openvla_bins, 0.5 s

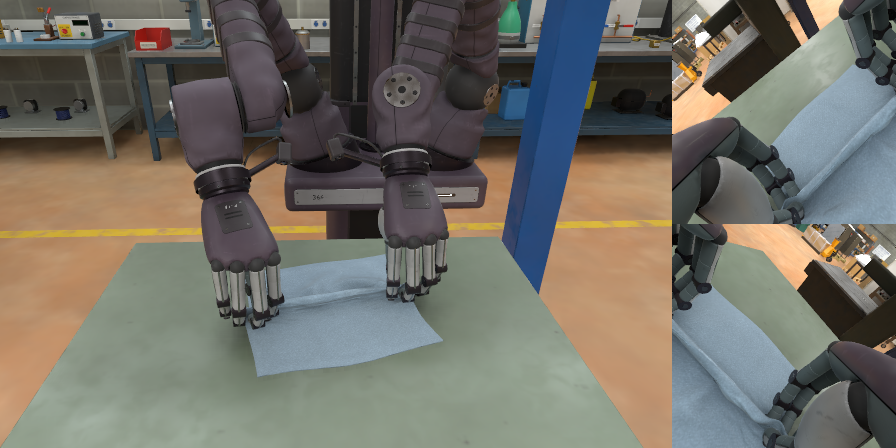R -94 108 594, 0 88 47, 45 42 -79, 0, tips 16 31 139, 21 46 141, 4 46 140, -13 43 136, -27 45 121. L 79 86 636, 0 88 47, -6 -47 88, 0, tips 16 -33 139, 21 -47 141, 4 -45 140, -13 -43 136, -28 -45 121. Camera 1290, 0 -88 -47

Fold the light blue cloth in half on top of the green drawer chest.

128 106 117 128 128 128 0 128 128 128 128 128 128 128 127 128 128 128 128 128 128 128 128 105 117 128 128 128 0 128 127 128 128 129 128 128 130 127 128 128 128 128 128 128
